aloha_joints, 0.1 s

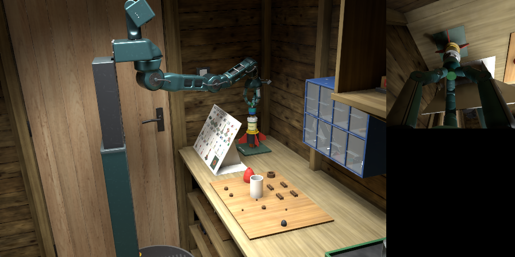R joints -21 71 40 20 -77 154, 668 268 1090, -5 2 -100, -65 -76 1, 16, tips 0 -16 152, 16 9 152, -13 8 152. Torso joints 700. Base. Camera -28 -1613 1627, 17 93 -32, 98 -20 -5
[-0.360, 1.248, 0.692, 0.358, -1.349, 2.685, 0.11, 0.000, -0.016, 0.152, 0.016, 0.009, 0.152, -0.013, 0.008, 0.152, 0.700, 0.000, 0.000, 0.000]

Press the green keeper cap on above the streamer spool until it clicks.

[-0.357, 1.235, 0.690, 0.366, -1.337, 2.680, 0.01, 0.000, -0.007, 0.148, 0.003, 0.001, 0.144, -0.001, 0.002, 0.146, 0.700, 0.000, 0.000, 0.000]
